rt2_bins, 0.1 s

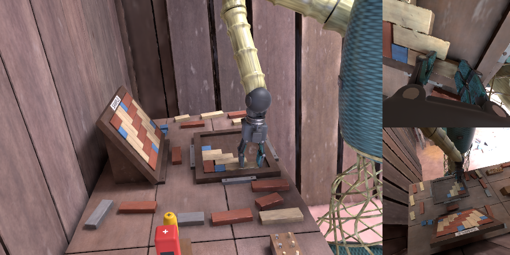R 475 -9 46, 13 4 -99, -96 -24 -14, 54. Base. Camera 408 970 642, 25 -87 -42, -97 -23 -10

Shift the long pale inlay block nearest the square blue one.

0 129 128 128 128 128 128 132 128 128 128
